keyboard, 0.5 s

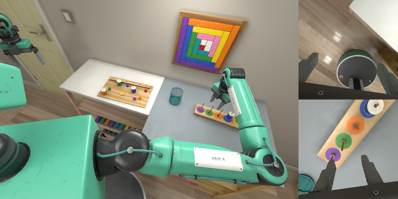R 390 613 475, 1 100 1, 41 0 -91, 48. L -625 458 614, 0 100 0, 98 0 17, 110. Base. Camera 753, 2 77 63, 100 -2 0

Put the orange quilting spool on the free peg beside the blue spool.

R> a117 w30
